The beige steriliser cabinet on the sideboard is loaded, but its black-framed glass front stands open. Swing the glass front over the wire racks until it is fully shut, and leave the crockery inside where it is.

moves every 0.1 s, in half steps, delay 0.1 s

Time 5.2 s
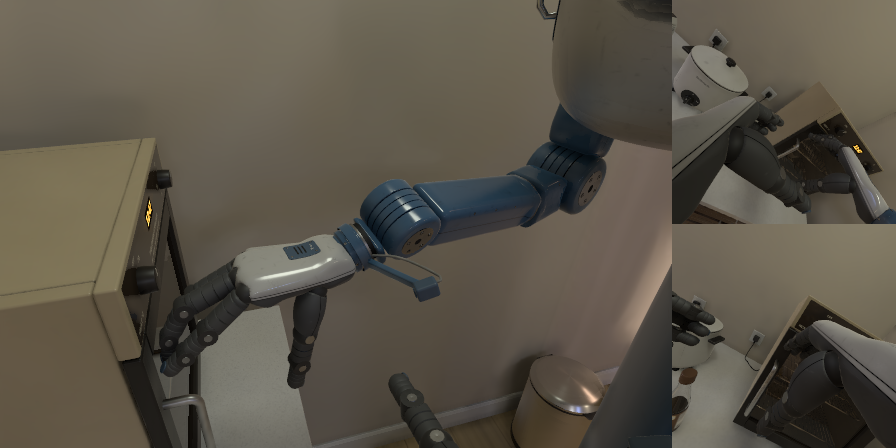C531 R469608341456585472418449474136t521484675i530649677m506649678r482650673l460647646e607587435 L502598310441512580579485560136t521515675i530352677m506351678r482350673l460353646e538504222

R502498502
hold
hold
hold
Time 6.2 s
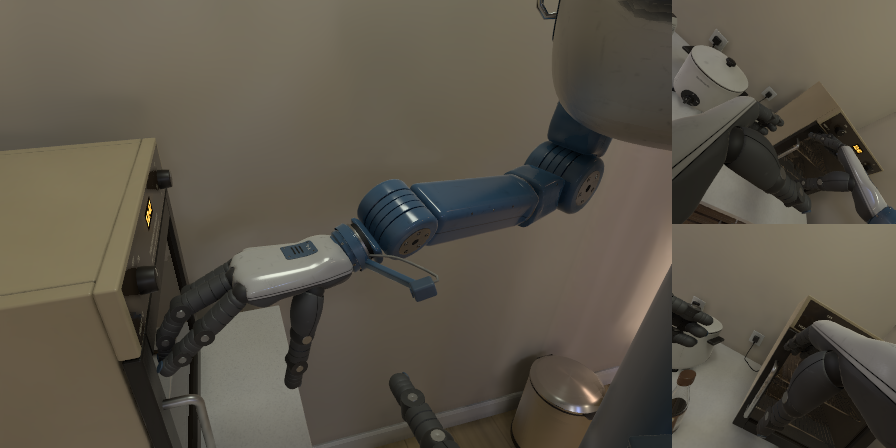C531 R469608341456585472418449475136t521484675i530649677m506649678r482650673l460647646e606587436 L502598310441512580579486560136t521515675i530352677m506351678r482350673l460353646e538504222

hold
R507498503
R521496510e499500525
R541496518e507502543
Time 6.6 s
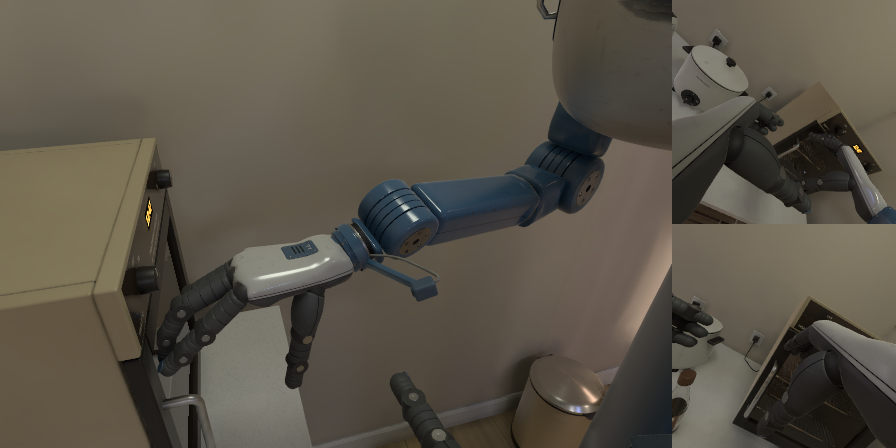C531 R470608341456585472418449475136t521484675i530649677m506649678r482650673l460647646e607587436 L502598310441512580579485560136t521515675i530352677m506351678r482350673l460353646e538504222

R566496529e535504550
R585494534
R598492538
R598492538
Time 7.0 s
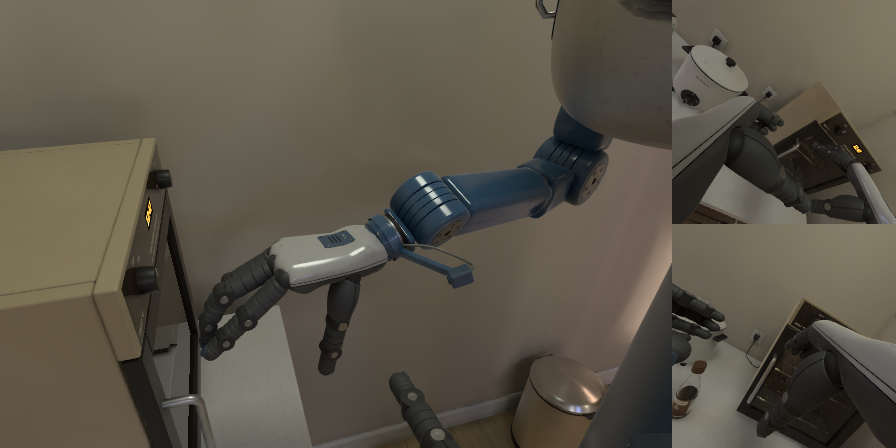C531 R483607347456585472418449475136t521484675i530649677m506649678r482650673l460647646e614587445 L502598311441512580579486560136t521515675i530352677m506351678r482350673l460353646e538504222

R583494533
R565496525
R543498517
R527498510
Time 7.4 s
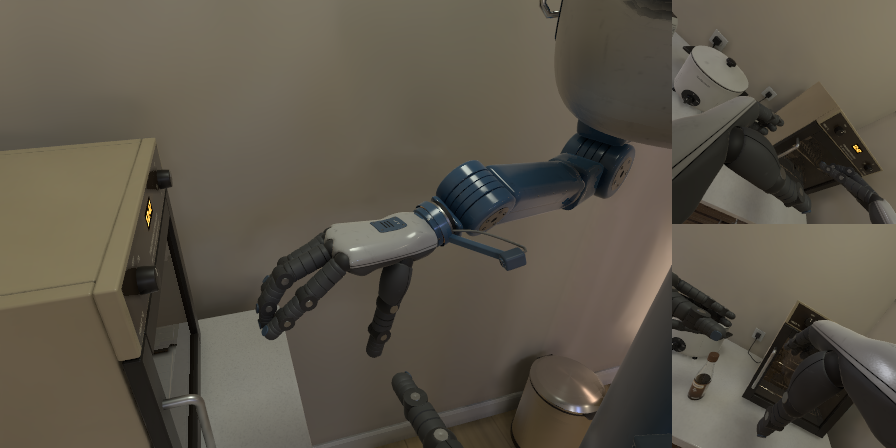C531 R498606353456585471418449475136t521484675i530649677m506649678r482650673l460647646e630587452 L503598310441512580579486560136t521515675i530352677m506351678r482350673l460353646e538504222

R514498507
R507498503
hold
hold
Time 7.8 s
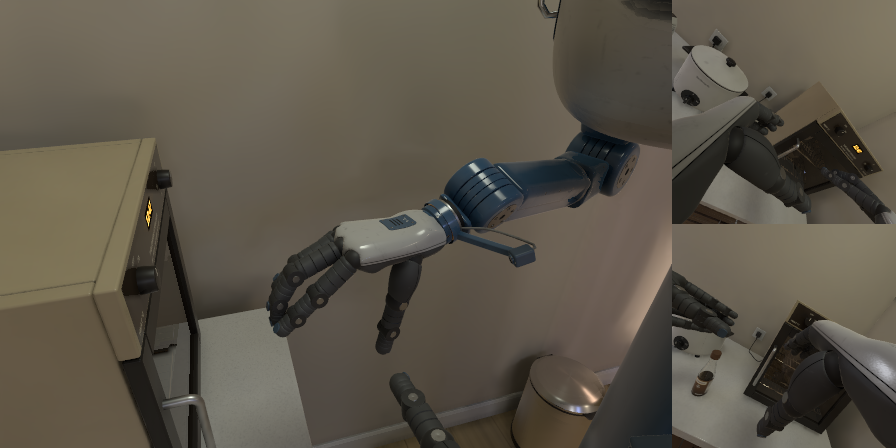C531 R500606354456585472418449475136t521484675i530649677m506649678r482650673l460647646e634587453 L502598310441512580579486560136t521515675i530352677m506351678r482350673l460353646e538504222

hold
hold
hold
hold
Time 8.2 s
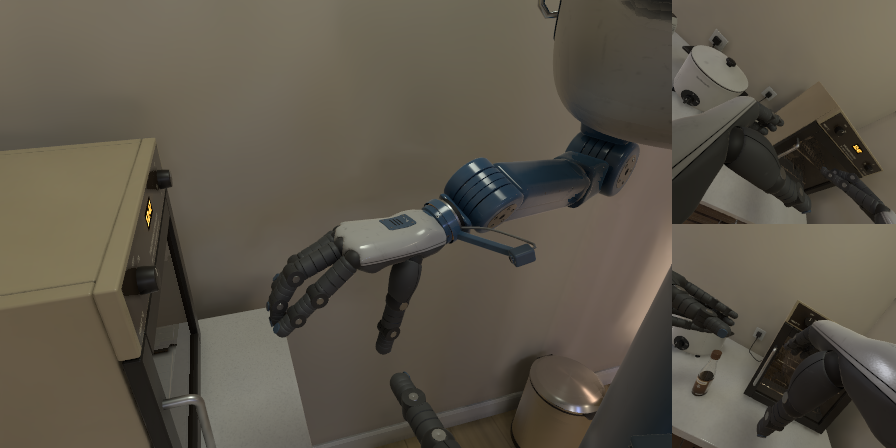C531 R501606354456585472418449474136t521484675i530649677m506649678r482650673l460647646e633587453 L503598311441512580579486560136t521515675i530352677m506351678r482350673l460353646e538504222

hold
hold
hold
hold
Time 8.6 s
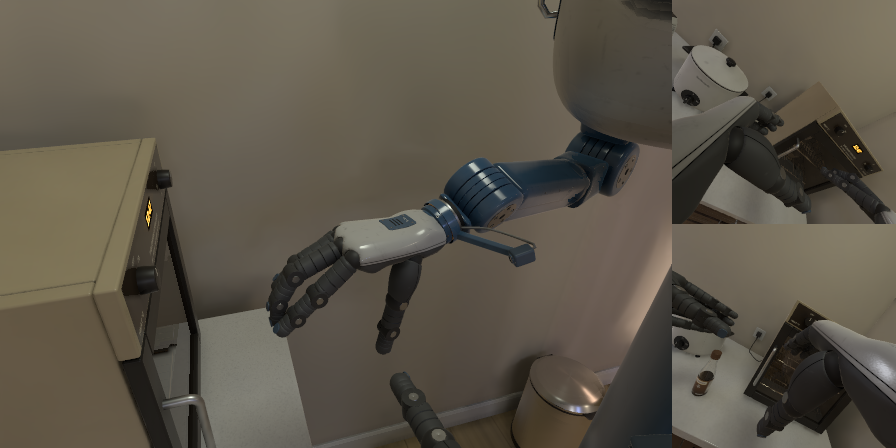C531 R500606354456585472418449474136t521484675i530649677m506649678r482650673l460647646e633587453 L503598310441512580579486560136t521515675i530352677m506351678r482350673l460353646e538504222

done
